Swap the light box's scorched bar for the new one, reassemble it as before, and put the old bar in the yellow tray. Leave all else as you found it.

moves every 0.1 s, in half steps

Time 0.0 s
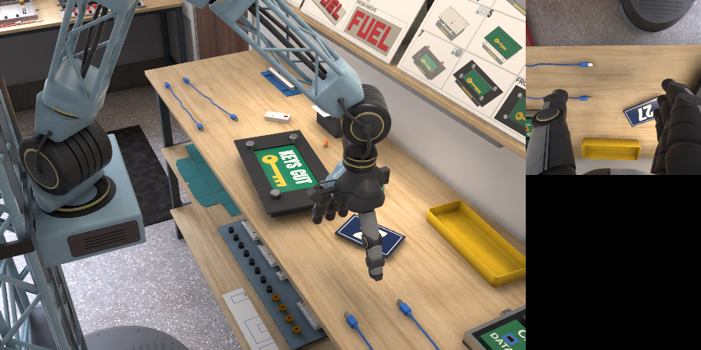C535 R535683452500600500464500593152t500408676i530590678m500590678r470590678e446539458

hold
R499502511500520500500t500503500i500497500m500497500r500497500
R499504530500552500500t500507500i500493500m500493500r500493500
R498504546500574500500t500510500i500490500m500490500r500490500
R497504549500580500500t500511499i500490499m500490499r500490499
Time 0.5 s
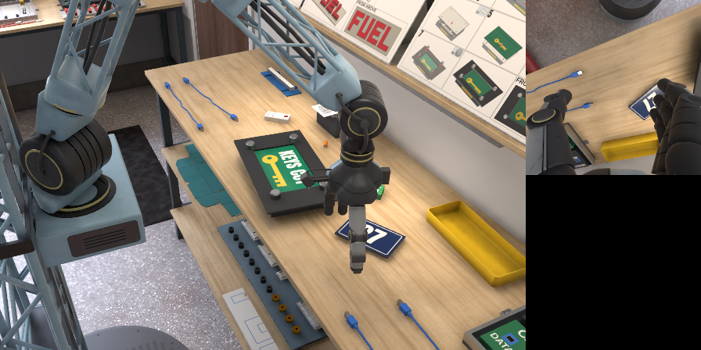C535 R535684459500600500504500600142t500416677i530581679m500581679r470581679e447539463

R496506547500580500500t500509499i500490499m500490499r500490499
R497506547500580500500t500508500i500490500m500490500r500490500
R497506547500578500500t500507500i500489500m500489500r500489500
R496506547502576501500t500506500i500489500m500489500r500489500
R496504547502578501500t500507500i500488500m500488500r500488500
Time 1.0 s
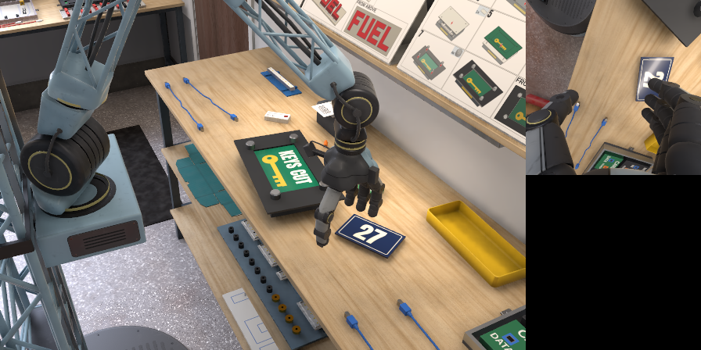C535 R534685472500600500571500570115t500427676i530565678m500565678r470565678e449538474

R498504546500578500500t500507499i500488500m500488500r500488500
R498506546500578500500t500508499i500488500m500488500r500488500
R498506546500576500500t500509500i500488500m500488500r500488500
R498504546500576500500t500509500i500489500m500489500r500489500
R497504547500578500500t500510500i500489500m500489500r500489500
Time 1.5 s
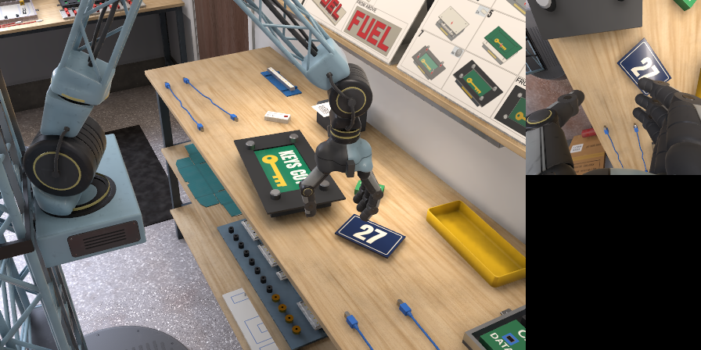C535 R533687484500600500600500503086t500438676i530548678m500548678r470548678e449538484

R496506547500578500500t500511500i500488500m500488500r500488500
R496506545502578501500t500511500i500488500m500488500r500488500
R498506546502578501500t500510500i500488500m500488500r500488500
R497506547500578500500t500511500i500489500m500489500r500489500
R497506547500578500500t500511500i500495500m500495500r500495500
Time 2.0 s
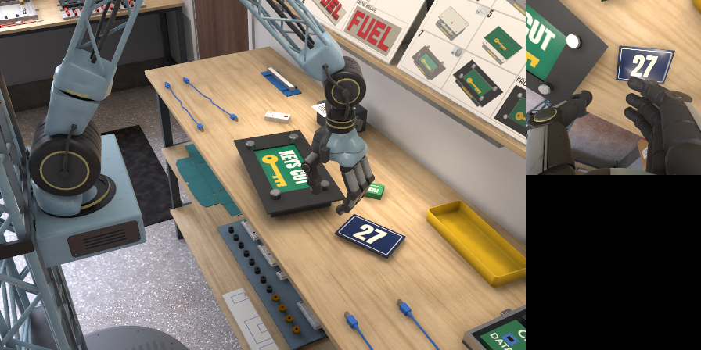C535 R532688497500600500575500434055t500453676i530531678m500531678r470531678e449538495

R497506547500580500500t500512500i500496500m500496500r500496500
R497506547500580500500t500512500
R497506549500580500500t500512500
R497506549500582500500t500507498i500495499m500495499r500495499
R497506547500582500500t500501500i500499500m500499500r500499500
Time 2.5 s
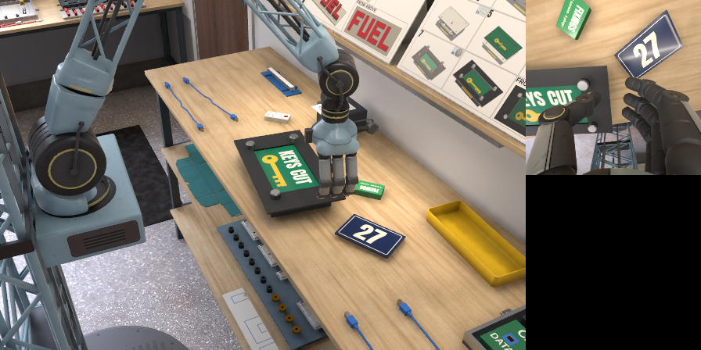C535 R532690509500600500516500401038t500467676i530528678m500528678r470528678e448540508

R497506547500582500500t500502500i500501500m500501500r500501500
R497506547500582500500t500507499i500498500m500498500r500498500
R497506547500580500500t500500501i500501500m500501500r500501500
R497506547500580500500t500500501
R498506546500576500500t500499500
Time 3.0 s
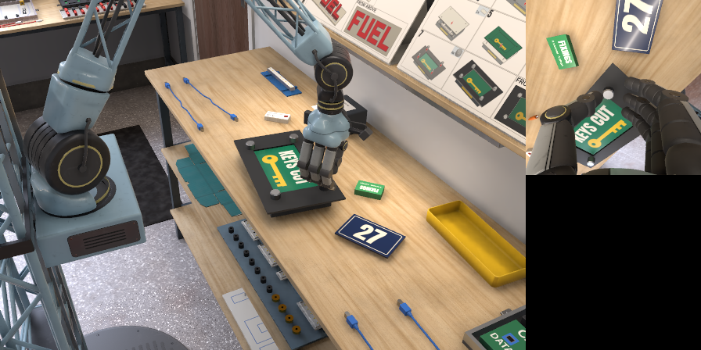C535 R531691522500600500442500418035t500469676i530527678m500527678r470527678e446543521

R499502530500550500500
R498500513500520500500i500501500m500501500r500501500
hold
hold
hold
R501522498t500499500
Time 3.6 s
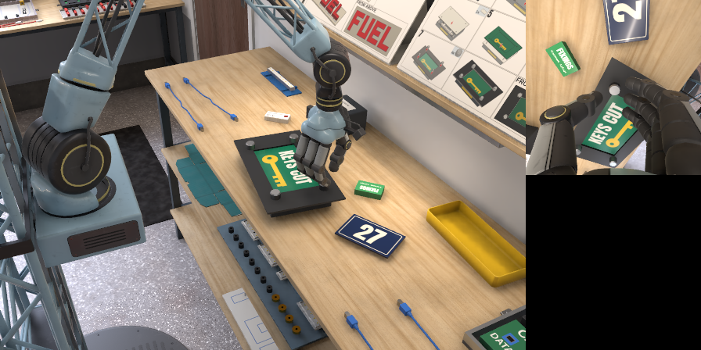C535 R530692526500600500425500434036t500469675i530529678m500529678r470529678e445544526

R502540496t500503500i500498500m500498500r500498500
R501544498t500500501i500499500m500499500r500499500
R500534500t500503500i500498500m500498500r500499500
R498518499t500508498i500495499m500495499r500496499
Rt500500501i500500501m500500501r500500501
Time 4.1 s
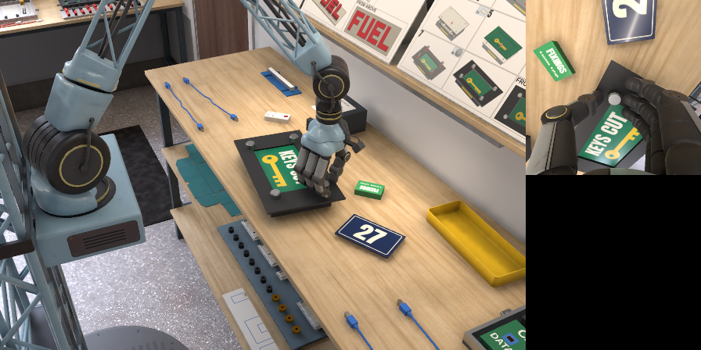C535 R531700526500600500425500434032t500472675i530527678m500527678r470527678e450547528

R500506500t500499501m500501501r500501501
Rt500496501i500503501
Rt500497501i500501501m500501501r500500501
R500504500502500501500
R500500500t500500501i500499500m500499500r500499500
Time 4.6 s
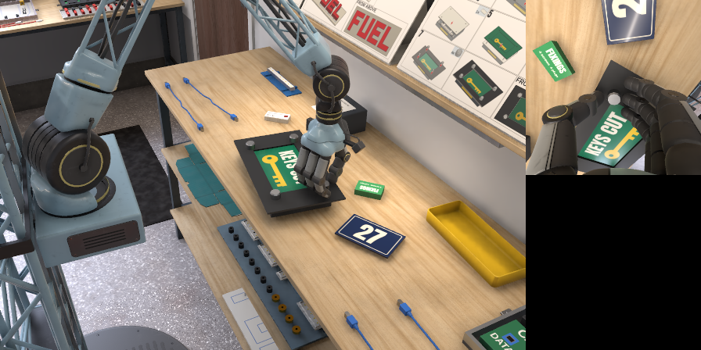C535 R531700526500600500425500434031t500472676i530526678m500526678r470526678e450547528

Rt500505500i500495500m500495500r500495500
Rr500494500
Rt500506500i500495500m500495500
Rt500501500i500499500m500499500r500499500
Rt500505498i500498499m500497499r500498499
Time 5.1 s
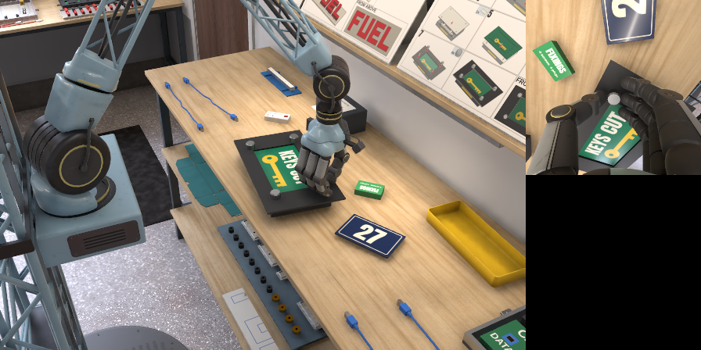C535 R530700526500600500425500434024t500476676i530521678m500523678r470521678e450547528

Rt500511496i500495498m500493498r500495498
Rt500515494i500493497m500491497r500493497
Rt500513495m500491497
Rt500513495i500495499m500488497r500495499
hold
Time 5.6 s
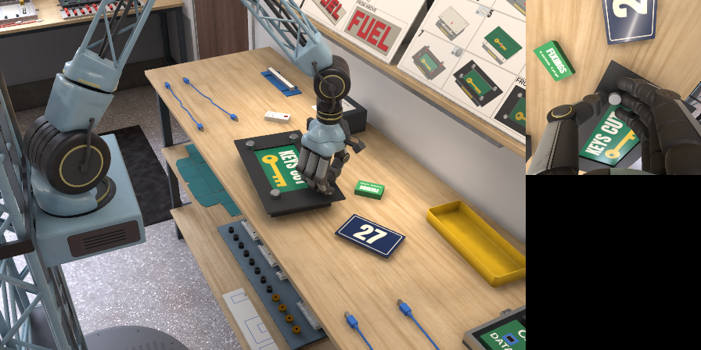C535 R531700526500600500425500434020t500480675i530514675m500523678r470514676e450547528

hold
Rt500513495m500487496
R498500499500492500500
R498500499500458500500t500512496
R498500499501420498500t500511496
R498500499501402498500e511488450
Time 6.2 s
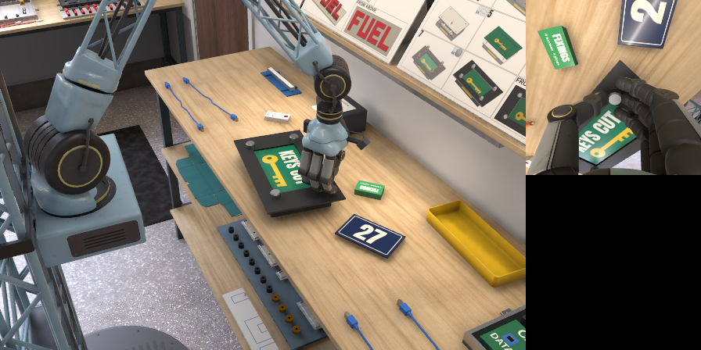C535 R531700526500600500449500414020t500480675i530512675m500523678r470512676e451546524

R498500499500398500500t500510497i500501501m500488497
R498500499500398500500m500490498
R498500499501398498500t500509497m500489497r500501501
R498500499503400499500t500508497i500501500m500490497
R499500497502402501500t500507497i500501500m500490497r500502500
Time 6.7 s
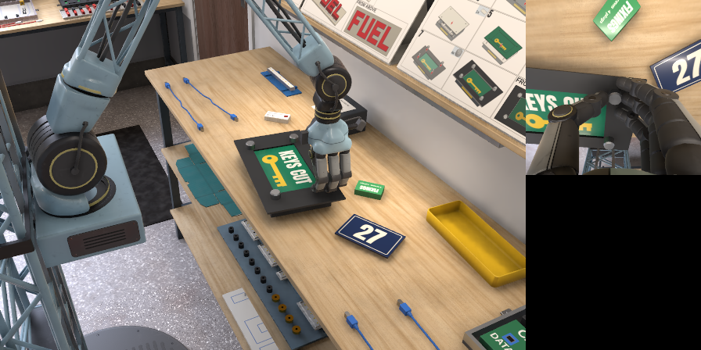C535 R530700526500600500541500409020t500480675i530513676m500524679r470513676e454544513

R499500497500402500500t500505498i500502500m500491497r500502500
R498500499500404500500m500492498
R498500499500404500500t500507498i500501500m500490497
R501500498502404501500t500508497i500499500m500489497r500499500
R501500498503404499500t500509497m500488497
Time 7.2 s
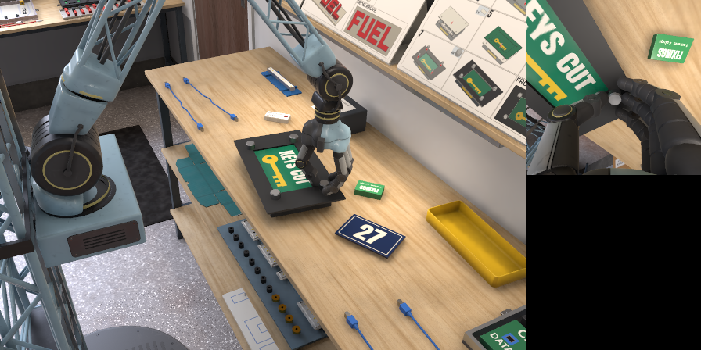C535 R530700526500600500597500477021t500480675i530515676m500523679r470515676e457544503

R501500498501406498500i500498500
R501500498500406500500
R501500498500404500500t500508497i500499500
R501500498500404500500t500507498i500501500m500490497r500501500
R500500500500404500500t500506498
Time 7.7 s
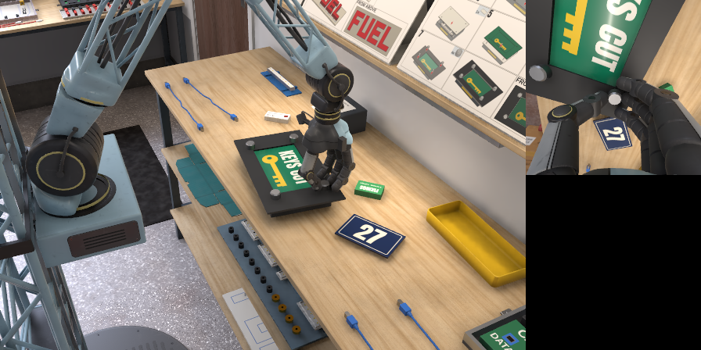C535 R530700525500600500578500562020t500480675i530513676m500523679r470514676e460544493

R500500500500404500500i500502500m500491497e515506454
R501500498500404500500m500490497
R501500498502404501500
R500500500502402501500
R500500500500400500500
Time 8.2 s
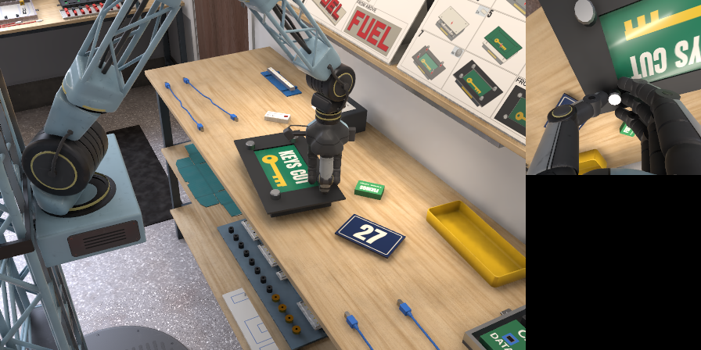C535 R530700525500600500498500600021t500479675i530515676m500523679r470515676e464546482

R502500501500400500500t500507497i500499500m500489496
R500500500500400500500
R500500500500400500500t500508497r500499500
R500500500500400500500t500509497
R500500500502402501500i500499500m500489496
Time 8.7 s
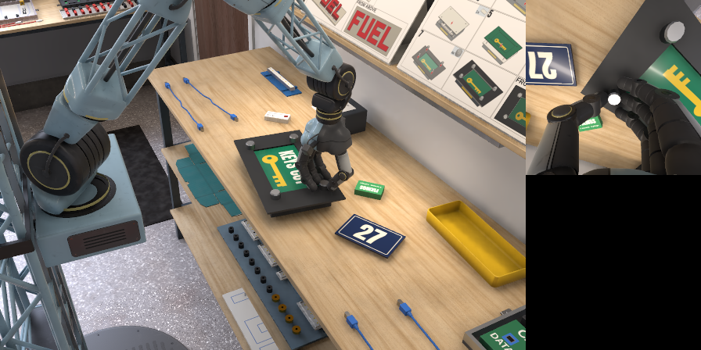C535 R531700525500600499417500556020t500479675i530514676m500523679r470514676e468550470

R499500502502406501500m500490497r500499500
R500498500500436500500t500504499m500495499
R498500499500478500500t500499500i500501500m500501500r500501500
R498500499500512500500
R498500499500532500500t500499500i500502500r500502500
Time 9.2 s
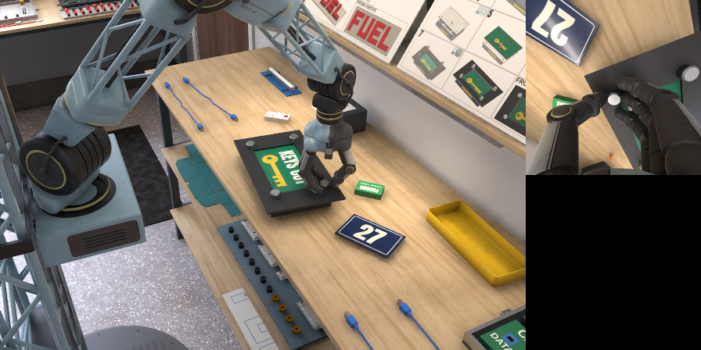C535 R531700525500600500401500516023t500477676i530514676m500524679r470514676e470553464

R498500499500556500500t500499500i500502500m500501500r500502500
R498498499500580500500t500498500i500503500m500502500r500503500
R498498499500592500500t500495500i500507501m500505500r500507501
R500500500500596500500t500494499i500508501m500503499r500508501
R498500499500596500500t500496500i500507501m500501499r500508501
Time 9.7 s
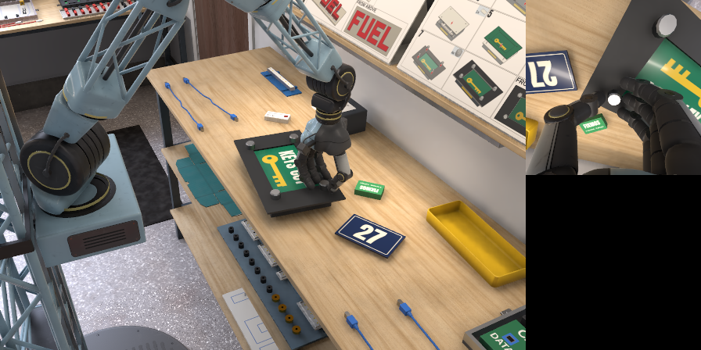C535 R530700525500600500437500578031t500473676i530521677m500528679r470520677e466548474

R499498502500596500500i500505501m500499499r500505501e486488538
R497498501500596500500m500499500r500503501
R498500499500596500500
R499500502499596502500
R499500502499596502500
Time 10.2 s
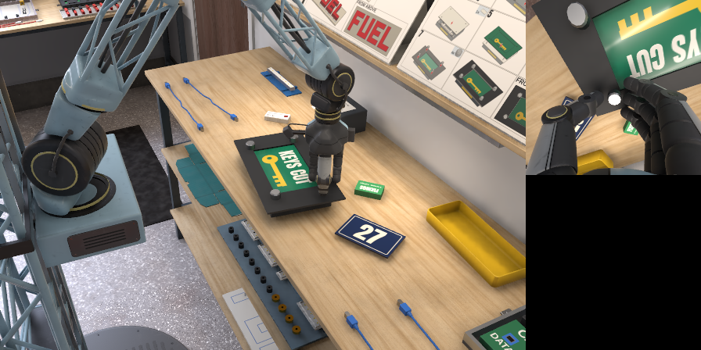C535 R530700525500600500524500597032t500471676i530525678m500527678r470525678e462545485

R500500500500596500500i500501500
R497500501500596500500
R497500501500594500500
R499500502500594500500
R499500502500596500500
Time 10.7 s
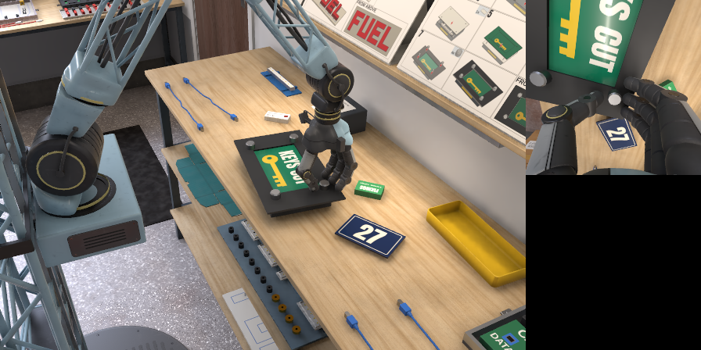C535 R530700526500600500591500541032t500471676i530526678m500527678r470526678e459544496

R501500503499596502500
R501500503499596502500
R502500501500596500500
R500500500500596500500
R500500500500596500500
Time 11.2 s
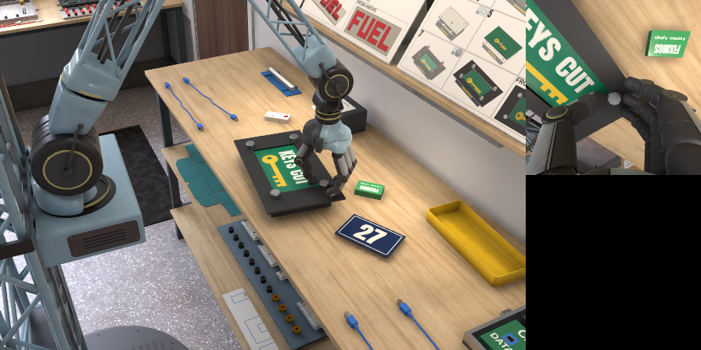C535 R530700526500600500592501460032t500471676i530526678m500527678r470526678e456544506

R502500501498596499500
R501500503497594501500e491504533
R502500501499594502500
R503500499500596500500
R502500501500596500500
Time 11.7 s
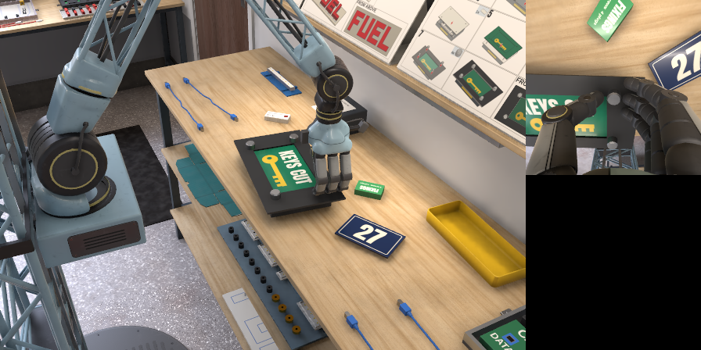C535 R530700526499600500525500403032t500471676i530526678m500527678r470526678e453545515

R500502500500596500500
R501502498500596500500t500502500i500498500m500497500r500497500
R501500498499598502500t500505500i500496500m500495500r500495500
R501500498499592502500i500496500
R502500501498558499500t500504500i500496500m500495500r500495500
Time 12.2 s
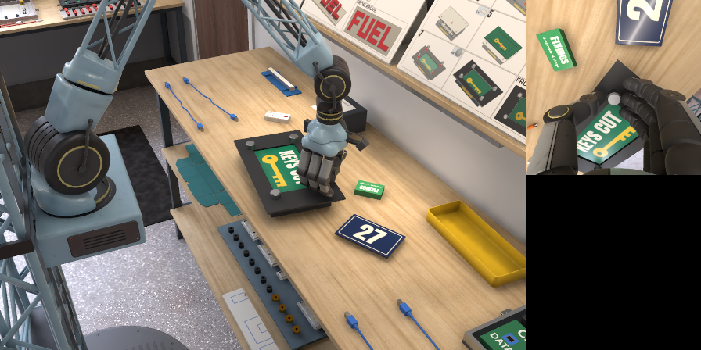C535 R531700526499600501438500422027t500474676i530524678m500524678r470523678e451547526

R500500500t500504500i500496500m500501500
R500500500t500501500i500501500m500498500r500499500
Rt500506498i500498499m500496498r500498499
R500500500500492500500t500511496i500496499m500492498r500495498
R499500502500458500500t500513495i500494498m500491497r500494498
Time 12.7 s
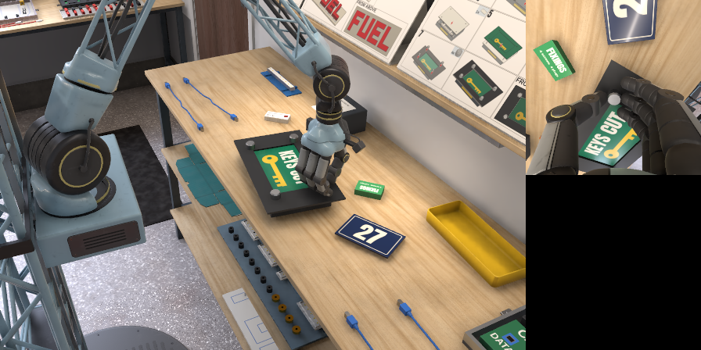C535 R531700526500600500427500432022t500478675i530520677m500523678r470518677e450547527

R499500502500420500500i500495499m500490498
R498500499500402500500i500496499m500489497r500497499
R498498499500400500500t500509497
R498500499500400500500
R498500499503400499500r500499500
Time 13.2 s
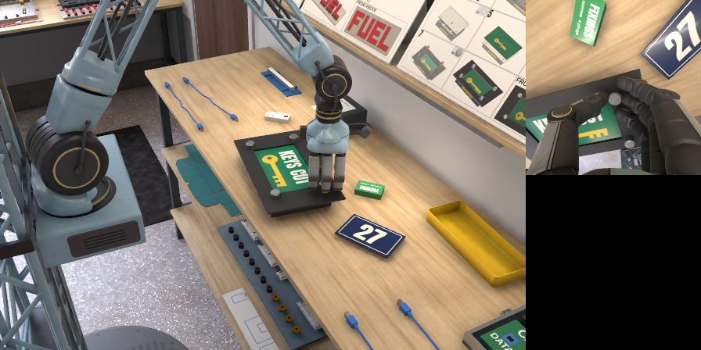C535 R530700526500600499494499400020t500480675i530514676m500523678r470513676e453545518

R498498499503400499500
R499498497500402500500
R499500497500404500500
R499500497500404500500
R499498497502404501500
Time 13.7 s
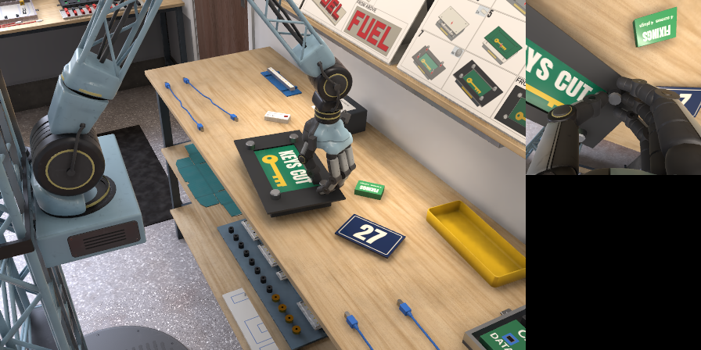C535 R530700526500600499583500444020t500480675i530514676m500523678r470512676e455544507

R501498498502404501500e512498455
R501498498501406498500
R501500498501406498500
R500500500500404500500t500509497
R501498498500404500500
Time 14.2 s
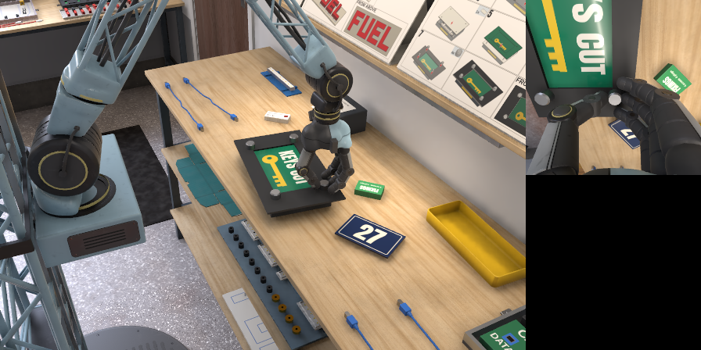C535 R530700526500600500598500522020t500480675i530514676m500523678r470512676e458544497

R500498500500404500500
R500500500500404500500
R500500500500404500500
R500500500500404500500
R502500501500404500500t500508498e518510453
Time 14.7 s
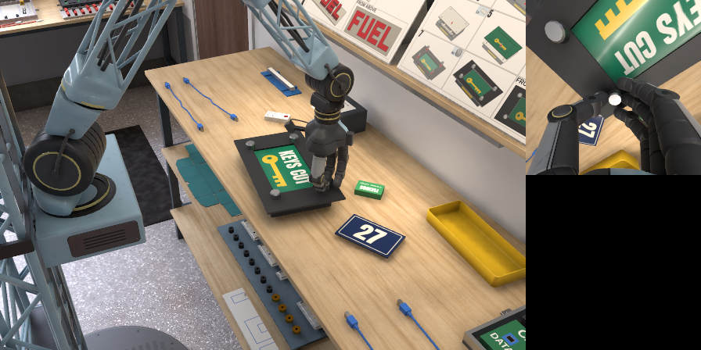C535 R530700525500600500543500591020t500480675i530514676m500523679r470512676e461545487

R502498501502402501500i500501501
R500498500502400501500
R500500500500400500500t500507497m500490497r500501500
R499500502500400500500t500506498i500501500m500492498r500502501
R499500502500400500500t500505498i500501500
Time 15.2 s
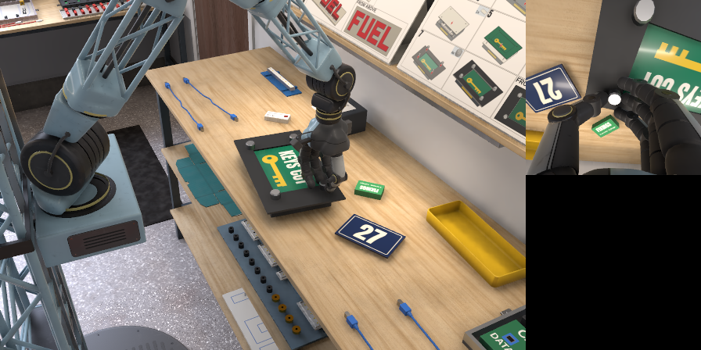C535 R530700525500600500444500583021t500479676i530515677m500523679r470513676e466548475

R500500500500400500500t500505498r500502501
R500500500500402500500i500501500
R499500502500406500500t500504499
R500500500500436500500t500502499m500497499
R498500499500478500500t500501500m500501500r500499500
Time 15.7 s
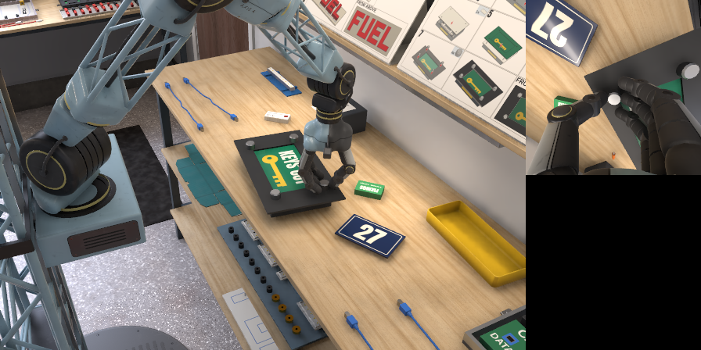C535 R531700526500600500401500514021t500478676i530516677m500523679r470514677e470553464

R498500499500512500500t500499500r500501500
R498500499500530500500i500501500m500501500
R498500499500554500500t500499500i500502500m500501500r500502500
R498500499500580500500t500498500i500503500m500502500r500503500
R498498499500594500500t500495499i500506500m500505499r500507500
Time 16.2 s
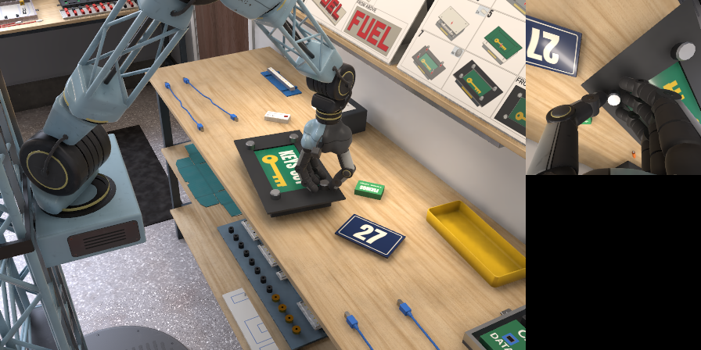C535 R530700525500600500413500550025t500476676i530518677m500525679r470516677e468550469

R500498500500598500500t500494500i500507501m500503500r500509501
R498500499500596500500t500496500i500506501m500501499
R500500500500596500500i500504501m500499500r500505501
R497500501499596502500
R497498501500596500500m500499500
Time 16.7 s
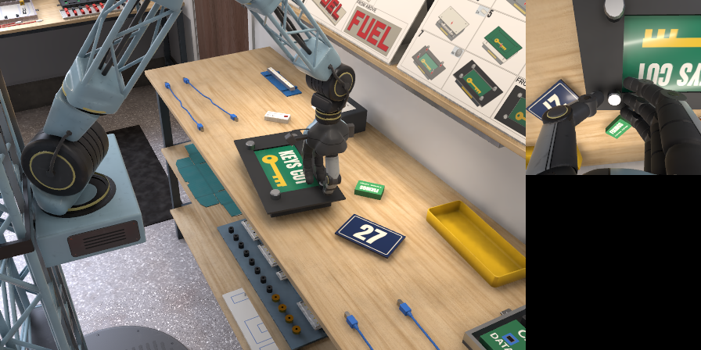C535 R530700525500600500488500599032t500472676i530525678m500527678r470525678e464546481

R499498502500596500500
R498500499500596500500r500501500
R500500500500596500500e490496531
R499500502500596500500
R499500502500594500500
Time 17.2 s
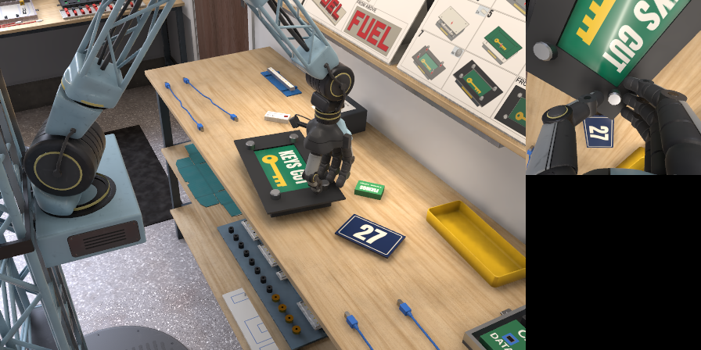C535 R530700525500600500571500570032t500472676i530525678m500527678r470526678e460544491

R499500502500594500500
R499500502500596500500
R499500502500596500500
R499500502500596500500
R500500500500596500500
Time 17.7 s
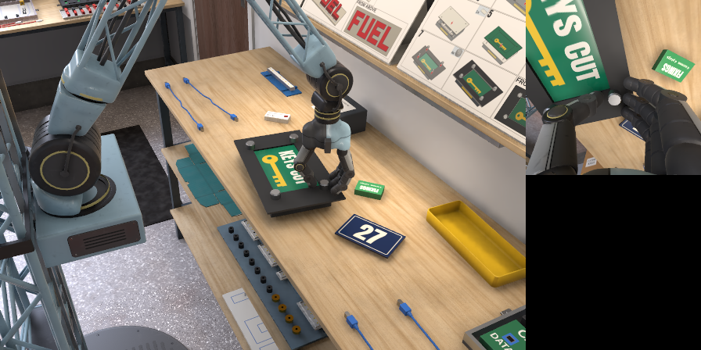C535 R530700526500600500599500487032t500472676i530525678m500527678r470526678e457543501

R502500501499596502500
R501500503499596502500
R501500503500596500500
R502500501500596500500
R503500499500594500500
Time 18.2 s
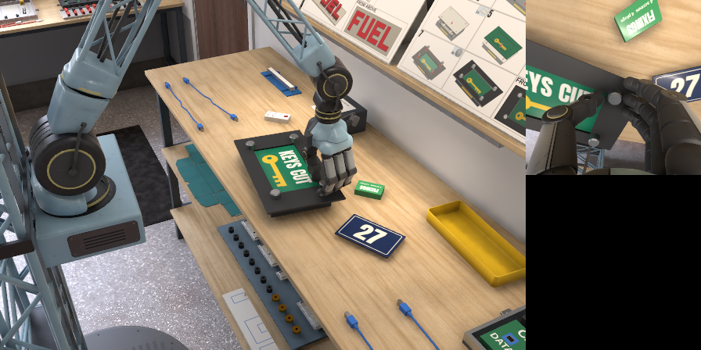C535 R530700526499600500550501413032t500472676i530525678m500527678r470526678e454544511

R503500499500594500500
R500500500500596500500
R500500500500596500500
R502502501497596501500t500503500i500498500m500496500r500498500
R501500498499598502500t500505500i500496500m500494500r500495500
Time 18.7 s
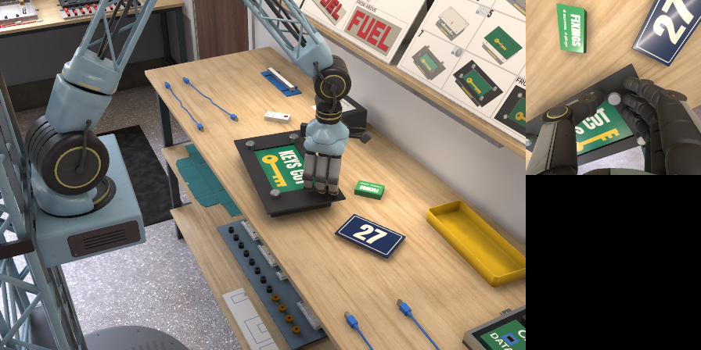C535 R530700526500600500462500408031t500472676i530525678m500526678r470526678e452546522

R501500498500592500500
R501500498500558500500t500505500i500496500m500499499r500495500
Rt500501500i500501500m500498499r500501500
Rt500503499i500499500m500496499r500499500
Rt500507497i500497499m500493498r500498499
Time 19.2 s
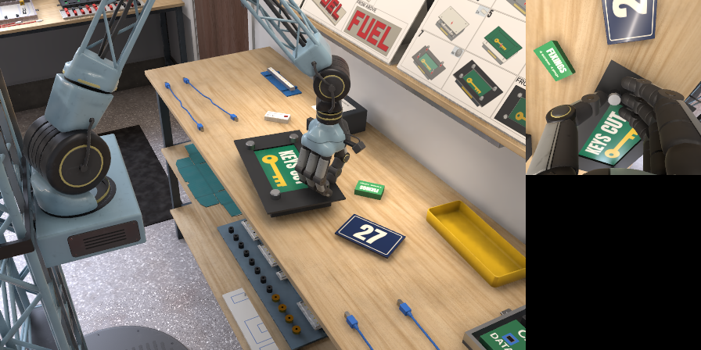C535 R531700526500600501425500433024t500477676i530522678m500524678r470521678e450547527

R500500500500492500500t500511495i500495498m500491497r500495498e502498492
R500500500498458499500t500510496e507494477
R500498500498420499500t500510497i500496499m500490498r500496499
R498498499500402500500
R498498499502400501500
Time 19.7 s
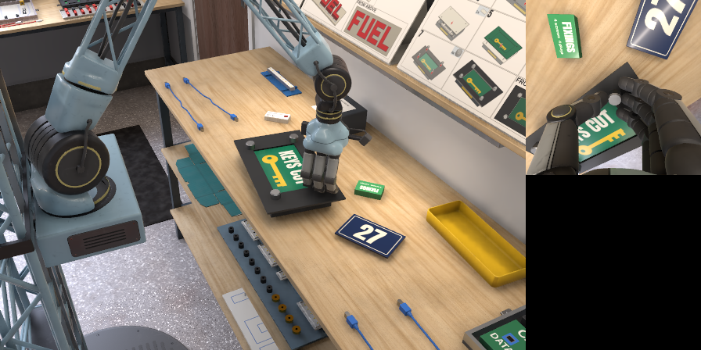C535 R531700526500600499458499409021t500479675i530517676m500524678r470517676e452545521

R498498499503402499500m500489497r500498500
R498498499501404498500t500510497i500499500
R498500499500404500500m500488497
R498500499500404500500i500499500
R498498499502404501500
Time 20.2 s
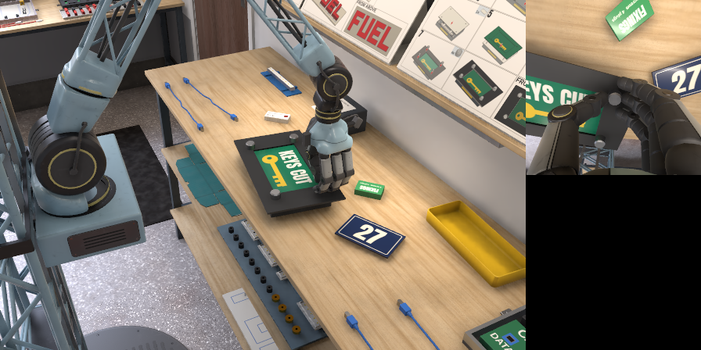C535 R530700526500600499555500417021t500479675i530515676m500523679r470514676e454544511

R498498499502404501500
R501500498501404498500t500509497
R501500498501404498500t500508497
R501500498502404501500t500507498i500501501m500489497
R501500498502406501500r500501501
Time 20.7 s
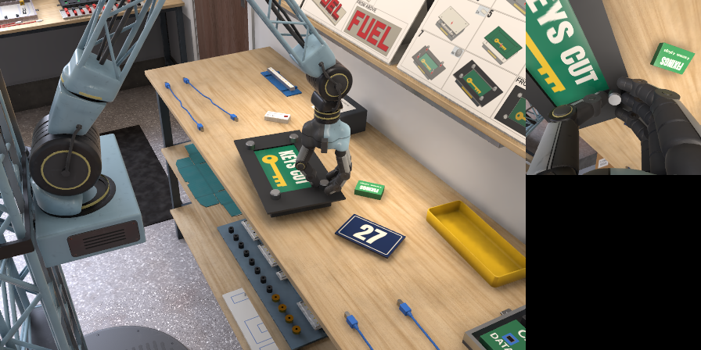C535 R530700526500600500600500493021t500479676i530515676m500523679r470514676e457543501

R501498498500406500500t500507498
R498500499500404500500t500506498m500491497
R500500500500404500500i500501500r500501500
R501500498500404500500t500504498i500502500m500492497r500502500
R500500500500404500500t500504499e515508454
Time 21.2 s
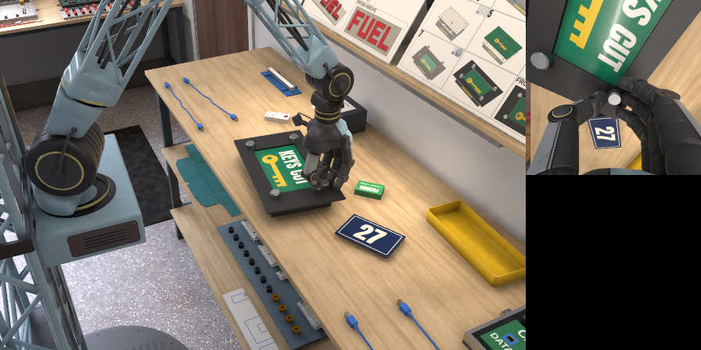C535 R530699525500600500573500568021t500479676i530516677m500523679r470516677e460544492

R500500500500404500500
R501500498500406500500t500507498i500499500m500491497r500499500
R500500500500406500500t500509497i500497500m500489497r500497500
R500500500500404500500
R501500498500402500500i500499500r500499500
